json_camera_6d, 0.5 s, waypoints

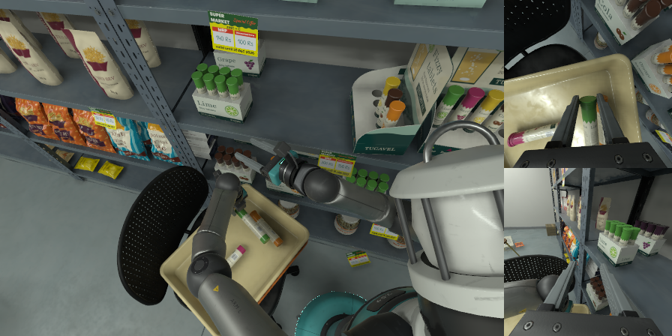R -12 -48 720, -67 -37 64, 67 -67 32, 47. L -47 143 979, 8 42 90, 76 -61 22, 33. Camera 1600, -11 -52 -85
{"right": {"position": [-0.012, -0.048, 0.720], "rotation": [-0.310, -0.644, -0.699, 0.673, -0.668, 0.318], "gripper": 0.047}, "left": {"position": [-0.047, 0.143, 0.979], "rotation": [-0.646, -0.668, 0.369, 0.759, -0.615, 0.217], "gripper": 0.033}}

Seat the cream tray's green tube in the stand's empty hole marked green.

{"right": {"position": [-0.012, -0.048, 0.720], "rotation": [-0.310, -0.644, -0.699, 0.672, -0.668, 0.318], "gripper": 0.047}, "left": {"position": [-0.082, 0.060, 0.914], "rotation": [-0.207, -0.952, 0.225, 0.972, -0.226, -0.060], "gripper": 0.027}}
